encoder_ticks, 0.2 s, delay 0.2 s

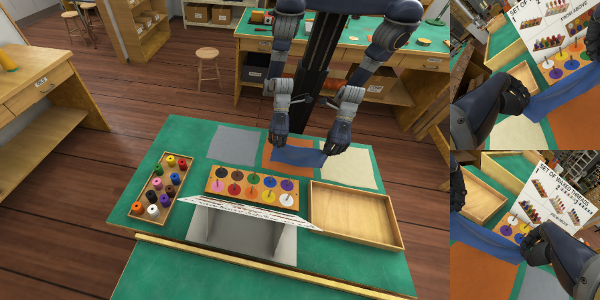R joints 5 6 -12 115 2 -82 9, 456 -140 163, 3 12 -99, 100 1 3, 0, tips 15 46 121, 20 58 125, 4 56 124, -12 53 121, -28 55 110. L joints -60 13 37 110 -16 -81 20, 455 44 162, 3 -12 -99, -100 -1 -3, 0, tips 15 -48 121, 21 -58 125, 3 -55 124, -12 -52 121, -28 -54 109. Torso joints 674. Base. Camera 1093 -254 836, -62 -13 -77, -21 98 0
2108,2114,1910,3357,2076,1120,2153,0,15,46,121,20,58,125,4,56,124,-12,53,121,-28,55,110,1365,2195,2473,3294,1869,1128,2279,0,15,-48,121,21,-58,125,3,-55,124,-12,-52,121,-28,-54,109,674,0,0,2048

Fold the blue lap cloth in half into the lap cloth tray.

2109,2114,1911,3357,2079,1120,2151,0,19,68,108,20,42,117,4,49,121,-12,54,121,-28,56,110,1364,2196,2472,3293,1866,1128,2280,0,19,-70,108,20,-39,117,4,-48,121,-12,-53,121,-28,-54,109,674,7,50,2049
